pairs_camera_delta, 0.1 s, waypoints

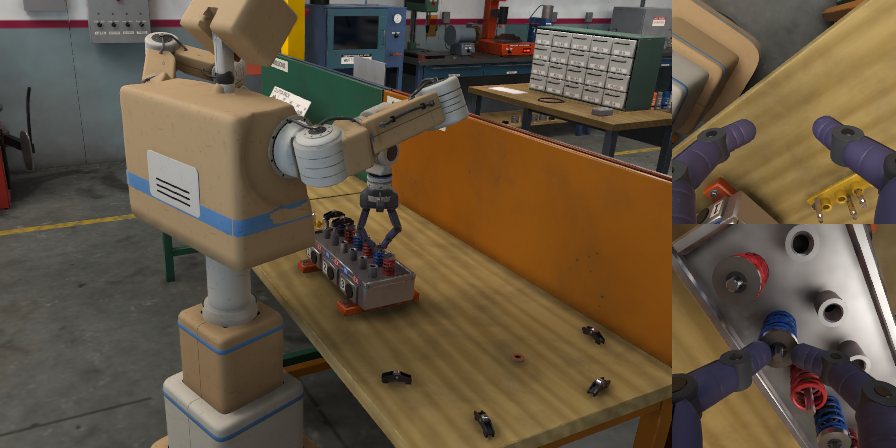R 102 47 1533, -1 93 37, -100 -3 7, 12, tips 0 -17 145, 0 12 145. L -286 -131 1801, -2 93 37, 16 -36 92, 37, tips 0 27 146, 0 -26 146. Base. Camera 750, 3 -93 -37

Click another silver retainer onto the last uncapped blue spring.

R: position x=+2 y=+0 z=+0 rotation rx=-0.3 ry=-0.2 rz=+0.3 grip=-12 thumb thumb_x=+0 thumb_y=+29 thumb_z=-16 index index_x=+0 index_y=-39 index_z=-26 | L: position x=+2 y=+0 z=+1 rotation rx=-0.1 ry=+0.0 rz=+0.0 grip=-1 thumb thumb_x=+0 thumb_y=-1 thumb_z=+0 index index_x=+0 index_y=+1 index_z=+0 | base forward=+0 left=+0 turn_left=+0.0
